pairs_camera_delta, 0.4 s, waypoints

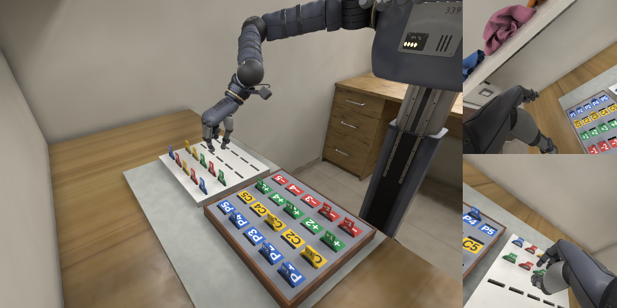R -39 -22 701, -3 86 50, -88 21 -42, 9, tips 15 30 124, 15 63 126, 6 44 73, -10 40 66, -22 39 59. L 181 -172 260, 3 85 53, 78 -35 52, 96, tips 15 12 123, 21 -106 124, 4 -106 125, -13 -107 122, -28 -104 102. Base. Camera 1325, -3 -85 -53

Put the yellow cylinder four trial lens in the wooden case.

R: position x=-109 y=-43 z=+100 rotation rx=+0.1 ry=-0.1 rz=-0.1 grip=+1 thumb thumb_x=+0 thumb_y=+0 thumb_z=+0 index index_x=+0 index_y=+1 index_z=+0 middle middle_x=+0 middle_y=+0 middle_z=+2 ring ring_x=+0 ring_y=+0 ring_z=+0 little little_x=+0 little_y=+0 little_z=+0 | L: position x=+0 y=+0 z=+0 | base forward=+0 left=+0 turn_left=+0.0
